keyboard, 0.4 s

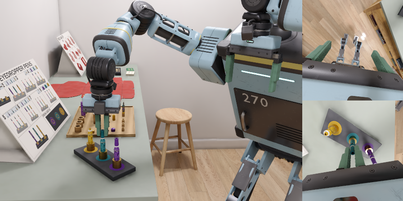R -146 413 894, -1 100 1, 100 1 -3, 12. L 259 200 757, 0 100 0, -71 0 71, 110. Base. Camera 526, 1 32 95, 100 -2 0

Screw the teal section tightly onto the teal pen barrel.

R> s1 q9 z15
